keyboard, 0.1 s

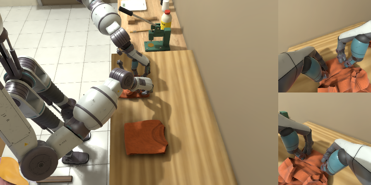R 10 890 689, -11 95 28, 99 7 14, 5, tips 22 45 153, 30 71 155, 6 70 155. L 4 891 785, -6 95 -30, -100 -7 0, 5, tips 22 -45 154, 30 -71 154, 6 -70 154. Base. Camera 922, 0 80 60, 100 0 0

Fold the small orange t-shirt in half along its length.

R> index 0 1 0 L> z2 thumb 0 1 0 index 0 -1 0 middle -1 -1 1
